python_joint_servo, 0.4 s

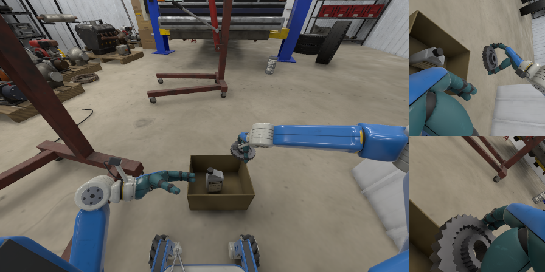R joints 73 67 -84 117 -136 64 -101, 573 -185 378, 1 -5 -100, 100 1 1, 96, tips 16 -15 122, 22 113 119, 4 112 122. L joints -10 10 5 142 79 -87 84, 340 57 499, -23 -97 12, -72 25 64, 96, tips 15 12 123, 21 -106 124, 4 -106 125. Torso joints 73. Base. Head 0 42. Camera 137 -1 870, 74 0 -67, 0 -100 0
right.servo_j([1.278, 1.169, -1.472, 2.037, -2.372, 1.108, -1.757])
right.gripper.move(0.096)
right.move_thumb(0.016, -0.015, 0.122)
right.move_index(0.022, 0.113, 0.119)
right.move_middle(0.004, 0.112, 0.122)
left.servo_j([-0.171, 0.183, 0.081, 2.480, 1.387, -1.523, 1.461])
left.gripper.move(0.096)
left.move_thumb(0.015, 0.012, 0.123)
left.move_index(0.021, -0.106, 0.124)
left.move_middle(0.004, -0.106, 0.125)
torso.move(0.073)
base.move(0.000, 0.000, 0.000)
head.move(0.000, 0.733)

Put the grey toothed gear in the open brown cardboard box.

right.servo_j([1.166, 1.009, -1.513, 1.839, -2.529, 1.021, -1.714])
right.move_thumb(0.015, 0.022, 0.124)
right.move_index(0.020, 0.086, 0.125)
right.move_middle(0.005, 0.092, 0.125)
left.servo_j([-0.174, 0.183, 0.082, 2.481, 1.389, -1.522, 1.457])
